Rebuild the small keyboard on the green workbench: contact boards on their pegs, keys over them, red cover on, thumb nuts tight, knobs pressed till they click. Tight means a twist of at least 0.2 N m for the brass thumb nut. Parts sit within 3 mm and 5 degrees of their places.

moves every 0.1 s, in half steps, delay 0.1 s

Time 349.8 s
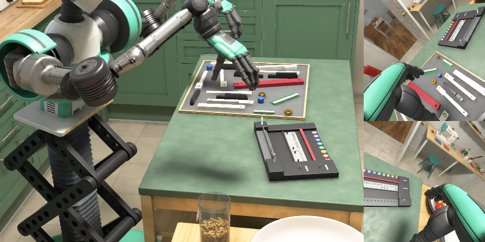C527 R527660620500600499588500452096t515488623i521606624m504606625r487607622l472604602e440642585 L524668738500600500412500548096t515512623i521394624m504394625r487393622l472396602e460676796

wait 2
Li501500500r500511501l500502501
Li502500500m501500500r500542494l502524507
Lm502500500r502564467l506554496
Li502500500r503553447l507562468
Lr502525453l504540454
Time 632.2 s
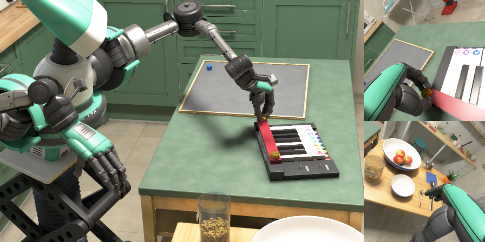C527 R447673526500600500589500455096t515488623i521606624m504606625r487607622l472604602e342644534 L551711667500600500433500426016t516469624i524439625m506436625r490460562l479460556e498649723

L498500502500592500500t501475490i498513495r500500497l501499498
L498500504500600500500t501476491l500500498
L498500504500600500500t501477492i498511496m499512495r500499497l500500498
L498500504500596498500t500479492i498510496l500500498
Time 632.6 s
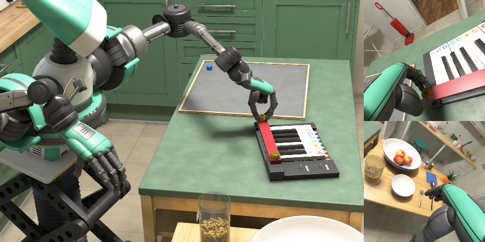C527 R447673526500600500589500455096t515488623i521606624m504606625r487607622l472604602e342644534 L551711667499600500401499483016t516469624i524439625m507436625r490460559l479460554e489655737

L500500504500594498500t500481493i498509497m499511496
L499500506500588500500t500482494m500510496r499499499l500499498
L499500506498582500500t500483494i498509497
L502500504498576500500r500499499
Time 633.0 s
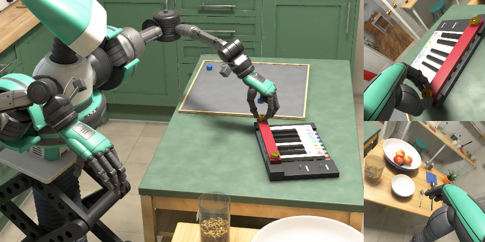C527 R446673526500600500589500455096t515488623i521606624m504606625r487607622l472604602e342644534 L550711667499600501412499547016t516469624i524438625m506436625r490459557l479459552e479662746

L502500504498574498500i498509497m500510496r500499499
L502500504500574498500
L502500504500576500500t499481494i498510497m499511496r500498499e521486486
L502502504500580502500t499480493i498511496m499511495
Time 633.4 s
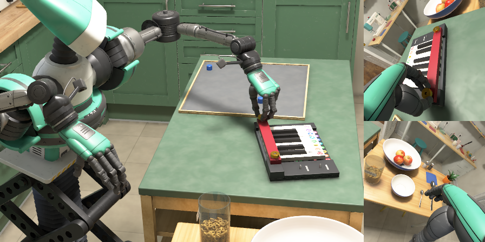C527 R446673526500600500589500455096t515488623i521606624m504606625r487607622l472604602e342644534 L550711667500600501449500586017t516469624i524438625m507436625r490458556l478459551e479663747

L504502504500584500500e539472467
L504502504500590500500
L504500504500596500500e558472439
L504502502500598500500t499479492m500512495
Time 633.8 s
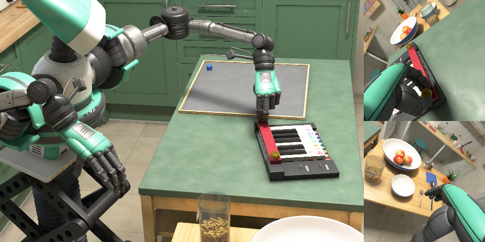C527 R446673526500600500589500455096t515488623i521606624m504606625r487607622l472604602e341643534 L550711667500600500510500600016t516469624i524438625m506436625r490457556l478459551e487658740

L504502502500600500500e560484419
L504502502500602500500
L504500500502594500500t500483494i499509497m500510496
L504500498502560500500t500494499i500503499m500504499e530494440
